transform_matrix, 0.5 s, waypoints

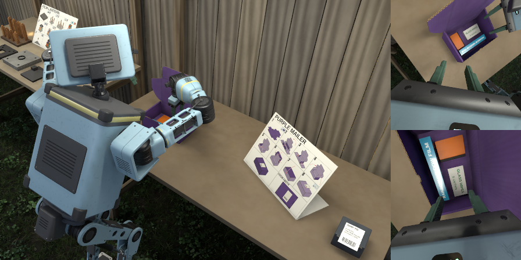R 579 -63 137, 10 7 -99, 100 -1 9, 59. L 541 199 251, 17 -44 -88, -72 -67 20, 44. Base. Camera -751 -1020 1324, 66 42 -62, 56 -83 4
right matrix: 0.008 0.995 0.095 0.579 0.998 -0.015 0.069 -0.063 0.070 0.094 -0.993 0.137; gripper: 0.059
left matrix: 0.678 -0.716 0.168 0.541 -0.599 -0.670 -0.439 0.199 0.427 0.197 -0.883 0.251; gripper: 0.044
base: 0.000 0.000 0.000

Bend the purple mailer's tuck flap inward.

right matrix: -0.014 0.988 0.155 0.574 0.939 -0.040 0.343 -0.132 0.345 0.150 -0.927 0.196; gripper: 0.049
left matrix: 0.258 -0.963 0.081 0.624 -0.697 -0.243 -0.674 0.157 0.669 0.118 -0.734 0.301
